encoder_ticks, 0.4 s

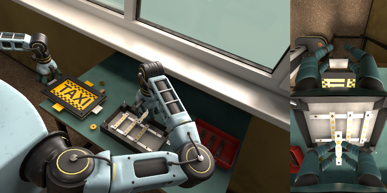R joints 75 50 -70 110 -97 100 147, 452 -188 95, 1 1 -100, 0 100 1, 9, tips 19 -13 129, 19 13 130, -19 13 130, -19 -12 130. L joints 73 78 -85 120 -98 82 43, 395 318 14, 0 0 -100, 100 2 0, 25, tips 19 20 131, 19 -20 131, -19 -20 131, -19 21 131. Torso joints 575. Base. Camera -11 -420 731, 62 32 -72, 55 -83 10
2905,2614,1246,3295,947,3187,3725,9,19,-13,129,19,13,130,-19,13,130,-19,-12,130,2883,2937,1083,3411,928,2981,2538,25,19,20,131,19,-20,131,-19,-20,131,-19,21,131,575,0,0,2048

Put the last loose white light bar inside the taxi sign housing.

2847,2798,1262,3404,961,3143,3656,0,19,7,119,19,-19,110,-19,-20,109,-19,20,109,2883,2935,1083,3410,929,2982,2538,25,19,21,131,19,-21,131,-19,-17,129,-19,17,130,575,0,0,2048
